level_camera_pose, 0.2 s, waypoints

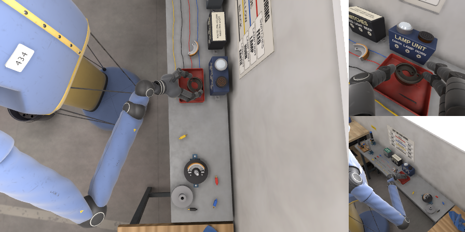R 85 936 234, 76 60 25, 40 -13 -91, 72, tips 0 -39 177, 15 59 178, -15 53 179. Base. Camera 1009, 0 100 8, 100 0 0
R521734308576560525540487409072t500500500i500500500m500500500 B500500500

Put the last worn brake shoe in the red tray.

R521738310576560525541486410057t500514497i500499500m500482498
